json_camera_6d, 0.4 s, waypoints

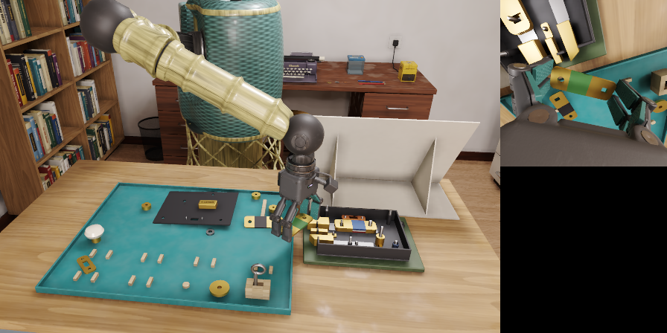R 108 136 943, -1 88 47, -66 35 -67, 101. Base. Camera 641, 0 -88 -48
{"arm": {"position": [0.108, 0.136, 0.943], "rotation": [0.755, 0.317, -0.574, -0.656, 0.354, -0.667], "gripper": 0.101}, "base": [0.000, 0.000, 0.000]}

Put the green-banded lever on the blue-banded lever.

{"arm": {"position": [0.185, 0.117, 0.961], "rotation": [0.394, 0.440, -0.807, -0.919, 0.183, -0.349], "gripper": 0.085}, "base": [0.000, 0.000, 0.000]}
